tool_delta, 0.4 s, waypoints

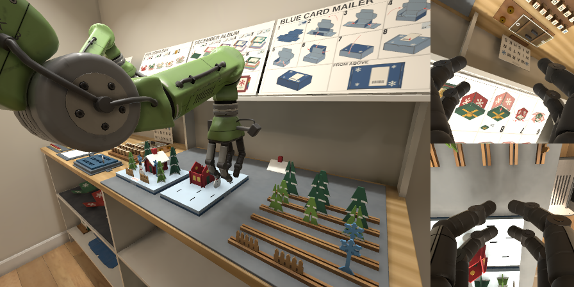R 20 214 473, -1 100 0, -62 -1 -78, 13, tips 19 -14 146, 18 15 147, -18 15 146, -18 -14 146. L -359 3 950, 16 77 62, -99 12 11, 85, tips 18 50 147, 18 -51 146, -18 -51 146, -18 51 146. Base. Camera 348, -1 27 96, 100 5 0

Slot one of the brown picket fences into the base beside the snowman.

R599565556501501497501t500500500i500500500m500500500r500500500 L500500500500500500499t500499500i500500500m500500500r500500500 B500500500
